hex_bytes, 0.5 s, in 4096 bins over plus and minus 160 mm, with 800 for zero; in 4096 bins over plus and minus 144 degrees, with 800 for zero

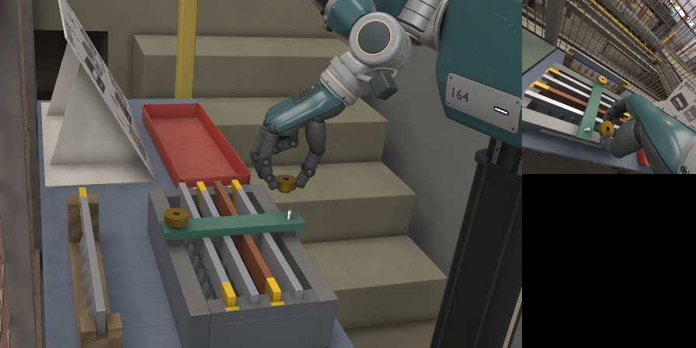R 76 400 836, 0 100 -1, -100 0 -10, 24, tips 14 28 124, 24 67 125, 6 68 125, -10 43 56, -22 42 51. Base. Camera 549, 4 43 90, 100 -10 0

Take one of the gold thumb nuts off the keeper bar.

53A8D08407FB800B53E8A80E84F7E58057E17FD7FD7D87F7800800800800800800800800800
